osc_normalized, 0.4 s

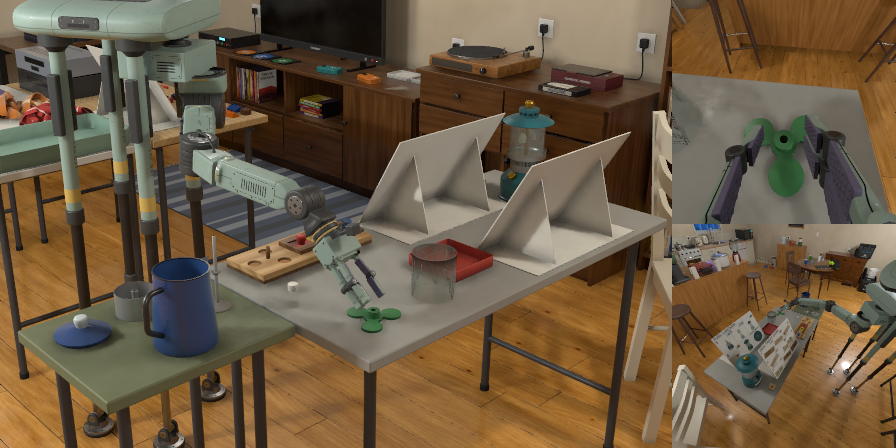R 857 -560 57, 68 -29 -67, -40 -92 0, 47. Base. Camera 1321 -2276 920, -28 89 -37, 95 30 0

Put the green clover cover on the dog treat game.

[0.023, -0.006, -0.108, 0.004, -0.014, 0.001, 0.21, 0.000, 0.000, 0.000]
